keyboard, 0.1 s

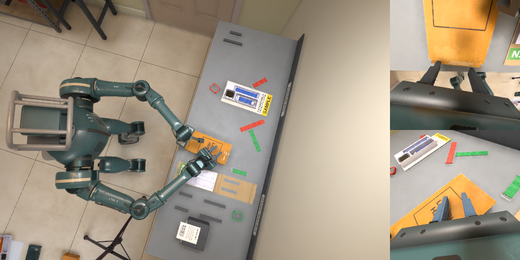R 123 1187 105, 62 62 48, 62 0 -79, 31. L -44 1195 174, 3 100 4, -51 5 -86, 66. Base. Camera 1243, 0 98 18, 100 0 0

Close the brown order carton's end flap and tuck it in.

L> d1 r3 s1 i1 q1 l1
